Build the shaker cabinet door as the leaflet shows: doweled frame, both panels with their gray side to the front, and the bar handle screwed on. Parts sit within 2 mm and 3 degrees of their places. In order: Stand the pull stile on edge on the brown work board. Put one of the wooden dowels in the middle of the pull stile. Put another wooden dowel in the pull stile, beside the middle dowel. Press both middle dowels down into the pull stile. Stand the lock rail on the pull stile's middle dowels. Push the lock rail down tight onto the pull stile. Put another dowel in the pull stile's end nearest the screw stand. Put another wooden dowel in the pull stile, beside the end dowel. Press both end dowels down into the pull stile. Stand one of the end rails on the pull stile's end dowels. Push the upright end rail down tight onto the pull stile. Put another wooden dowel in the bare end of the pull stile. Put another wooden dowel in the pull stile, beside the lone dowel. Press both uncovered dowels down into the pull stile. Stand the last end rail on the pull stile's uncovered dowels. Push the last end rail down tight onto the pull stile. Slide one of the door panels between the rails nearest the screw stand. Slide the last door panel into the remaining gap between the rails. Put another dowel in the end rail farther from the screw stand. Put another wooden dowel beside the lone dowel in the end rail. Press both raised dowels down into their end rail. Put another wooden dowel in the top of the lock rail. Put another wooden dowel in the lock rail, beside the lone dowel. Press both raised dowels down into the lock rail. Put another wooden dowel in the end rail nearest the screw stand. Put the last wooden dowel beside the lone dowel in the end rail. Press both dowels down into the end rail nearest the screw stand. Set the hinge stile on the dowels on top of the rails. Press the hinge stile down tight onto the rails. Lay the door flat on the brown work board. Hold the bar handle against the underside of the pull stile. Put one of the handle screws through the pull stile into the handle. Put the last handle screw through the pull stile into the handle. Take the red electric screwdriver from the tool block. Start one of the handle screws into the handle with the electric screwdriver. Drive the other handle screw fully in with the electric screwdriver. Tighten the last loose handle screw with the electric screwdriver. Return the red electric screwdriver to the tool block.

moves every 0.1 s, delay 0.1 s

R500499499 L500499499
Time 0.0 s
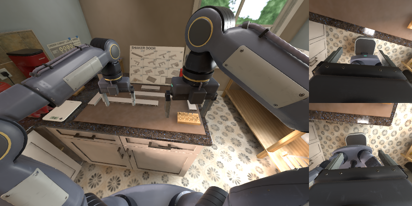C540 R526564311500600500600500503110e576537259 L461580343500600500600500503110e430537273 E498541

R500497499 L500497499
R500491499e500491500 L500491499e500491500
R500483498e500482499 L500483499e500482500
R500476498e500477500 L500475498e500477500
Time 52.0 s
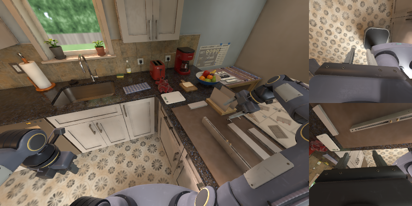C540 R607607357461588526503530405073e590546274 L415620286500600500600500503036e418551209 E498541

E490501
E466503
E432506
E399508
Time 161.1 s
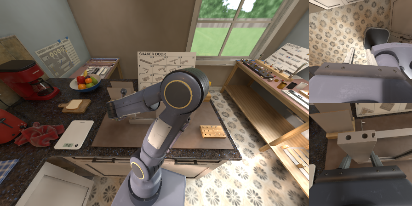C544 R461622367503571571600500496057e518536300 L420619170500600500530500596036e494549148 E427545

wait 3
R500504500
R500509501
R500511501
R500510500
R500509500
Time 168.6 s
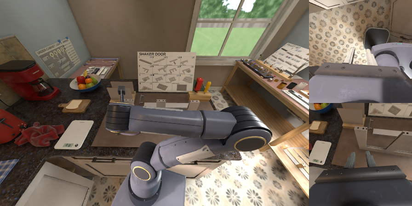C544 R467598334481573566597503525032e556559288 L420619170500600500530500596036e494549148 E427545

R515516484491483498500e527541512
R513516489491483498500e522540516
R512516493492483497500e517537519
R511516495492482496500e513534520
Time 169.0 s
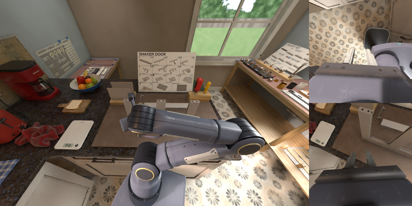C544 R474605326467580550588506548032e568578292 L420619170500600500530500596036e494549148 E427545

R510515498492483495500
R508515500491484495500
R506514501492484494500
R504513502493484492500
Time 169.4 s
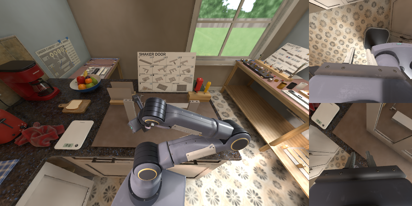C544 R478611325462587531573508568032e572591301 L420619170500600500530500596036e494549148 E427545

R501512503494485491500
R498511504494486490500
R495509504495486489500
R493507504495486488500
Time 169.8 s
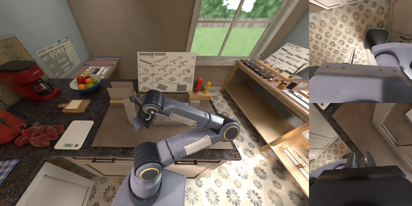C544 R479617326467594514557508582032e570591311 L420619170500600500530500596036e494549148 E427545

R489505504496487487500
R486504503497488486500
R483502502498489486500e465465528
R482500501499489487500e461470530
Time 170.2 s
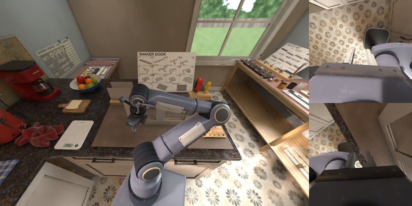C544 R475619327484599502541505591032e560579322 L420619170500600500530500596036e494549148 E427545

R485499501499491489500e466476523
R490499501500495493500
R495500500500498497500
R498499499500499499500
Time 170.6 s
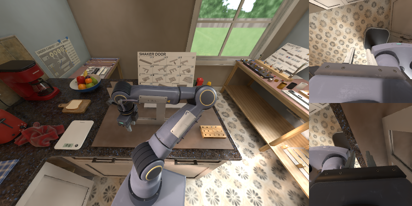C544 R469619328500600499530501595032e547568331 L420619170500600500530500596036e494549148 E427545

hold
R500500500
hold
B498507500
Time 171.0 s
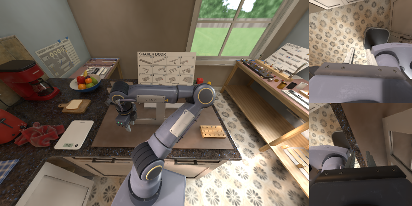C544 R469619328501600499530500596032e546567331 L420619170500600500530500596036e494549148 E427545

B495517500
B494523500
B496516500
B498506498
